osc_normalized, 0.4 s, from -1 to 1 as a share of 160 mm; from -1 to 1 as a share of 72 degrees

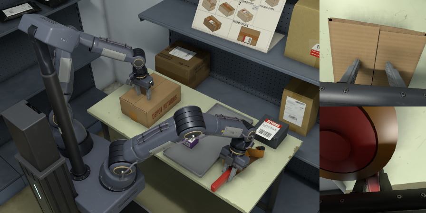R 345 -501 17, -38 3 -93, -7 -100 0, 22. L 438 49 117, 5 0 -100, -6 100 0, 56. Base. Camera -490 -941 1218, 54 52 -66, 66 -75 -5

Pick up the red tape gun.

[0.018, 0.028, 0.438, 0.004, -0.004, -0.006, 1.00, 0.000, 0.000, 0.000, 0.000, 0.000, 0.000, -0.01, 0.000, 0.000, 0.000]
